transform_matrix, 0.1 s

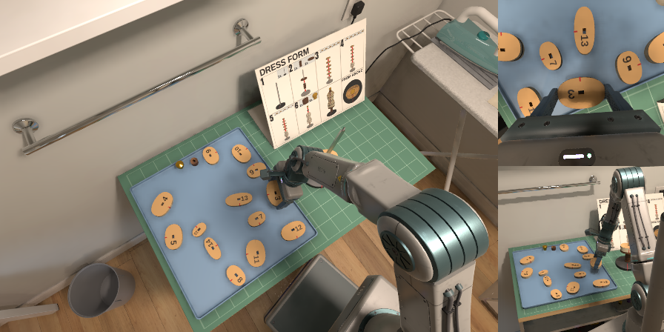R 539 -118 53, 14 23 -96, 83 -56 -2, 86. Camera 432 135 893, 26 -29 -92, -74 -68 1
matrix: 0.544 0.827 0.139 0.539 0.794 -0.562 0.233 -0.118 0.271 -0.016 -0.963 0.053; gripper: 0.086

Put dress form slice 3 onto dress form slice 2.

matrix: 0.721 0.665 0.196 0.545 0.628 -0.746 0.222 -0.117 0.294 -0.037 -0.955 0.071; gripper: 0.076
